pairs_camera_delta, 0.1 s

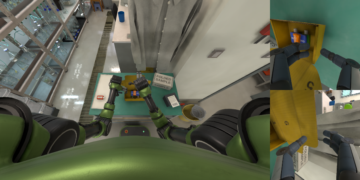R 33 -111 785, -2 -58 82, -1 -81 -58, 44, tips 0 -31 146, 12 30 147, -12 30 147. L -114 28 922, 42 40 81, -91 21 37, 26, tips 0 22 130, 12 -21 131, -12 -21 131. Base. Head 0 63. Camera 931, 0 -45 -89

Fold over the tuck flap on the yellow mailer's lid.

R: position x=+0 y=-9 z=+21 rotation rx=-0.1 ry=+0.0 rz=+0.0 thumb thumb_x=+0 thumb_y=+0 thumb_z=+0 index index_x=+0 index_y=+0 index_z=+0 middle middle_x=+0 middle_y=+0 middle_z=+0 | L: position x=+1 y=+10 z=+22 rotation rx=-0.3 ry=+0.2 rz=+0.3 grip=-8 thumb thumb_x=+0 thumb_y=-8 thumb_z=-5 index index_x=+0 index_y=+6 index_z=-3 middle middle_x=+0 middle_y=+6 middle_z=-3 | base forward=+0 left=+0 turn_left=+0.0 | head pan=+0.1 tilt=+0.0
